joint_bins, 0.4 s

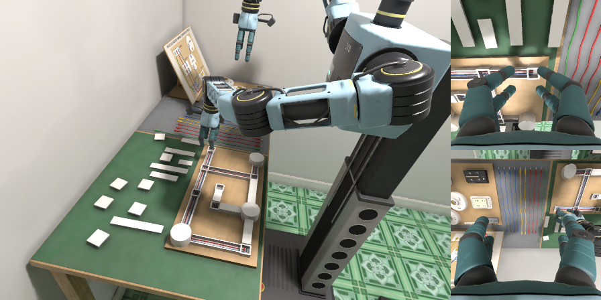R joints -17 128 26 121 -56 75 131, 391 -266 360, 0 0 -100, 0 100 0, 112, tips 19 -66 131, 19 66 131, -19 66 131, -19 -66 131. L joints 67 -3 -93 62 -110 78 -26, 463 -66 76, 0 0 -100, -5 -100 0, 34, tips 19 25 131, 19 -25 131, -19 -25 131, -19 25 131. Torso joints 812. Base. Camera 340 716 658, 6 -79 -62, -98 -15 10

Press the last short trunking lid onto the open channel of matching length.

124 129 128 124 128 127 125 255 128 128 128 128 128 128 128 128 128 128 128 128 128 124 128 119 129 127 124 78 128 128 128 128 128 128 128 128 128 128 128 128 128 151 110 128
